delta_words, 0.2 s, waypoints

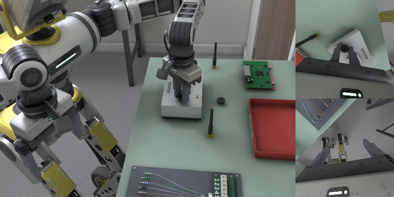R -223 512 440, 0 100 0, -56 0 -83, 110. L 55 643 738, 0 100 0, -60 0 80, 24. Base. Camera 725, -5 66 75, 100 7 0

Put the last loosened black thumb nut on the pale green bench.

L left 2 up 12 near 2 cw 8 close 8 B500500500
